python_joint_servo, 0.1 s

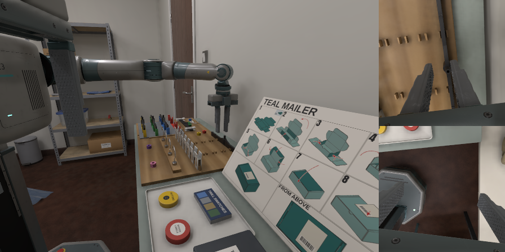R joints -17 128 20 121 122 -71 38, 457 -394 276, 0 0 -100, 0 -100 0, 128. L joints 89 18 -93 46 -88 87 -48, 804 208 87, -1 0 -100, 97 24 -1, 30. Torso joints 709. Base. Camera 612 -589 352, 5 96 -29, 100 -6 -3
right.servo_j([-0.288, 2.238, 0.342, 2.107, 2.128, -1.247, 0.658])
right.gripper.move(0.128)
left.servo_j([1.557, 0.308, -1.630, 0.795, -1.533, 1.520, -0.838])
left.gripper.move(0.030)
torso.move(0.709)
base.move(0.000, 0.000, 0.000)

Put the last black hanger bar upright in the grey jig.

right.servo_j([-0.288, 2.238, 0.342, 2.108, 2.129, -1.247, 0.658])
left.servo_j([1.553, 0.243, -1.629, 0.686, -1.537, 1.513, -0.883])
